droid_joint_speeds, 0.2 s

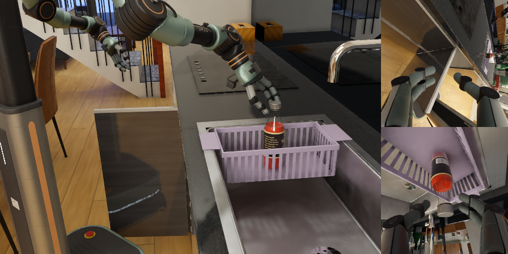R joints -14 39 88 1 -67 3, 376 -604 683, 16 -58 -80, 98 17 8, 54, tips 0 -36 145, 12 35 146, -12 35 146. L joints 22 15 51 62 -82 57, 519 207 673, 7 -73 -68, -24 -67 70, 35, tips 0 26 145, 12 -25 147, -12 -26 147. Torso joints 916. Camera -606 -1155 1086, 69 61 -39, 65 -76 -4

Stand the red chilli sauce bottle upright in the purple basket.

[-0.15, 0.10, 0.35, 0.06, -0.23, 0.11, 0.54, 0.000, 0.000, 0.000, 0.000, 0.008, 0.000, 0.000, 0.000, 0.000, 0.00, 0.00, 0.00, 0.00, 0.00, 0.00, 0.73, 0.000, 0.000, 0.000, 0.000, 0.000, 0.000, 0.000, 0.000, 0.000, 0.000]
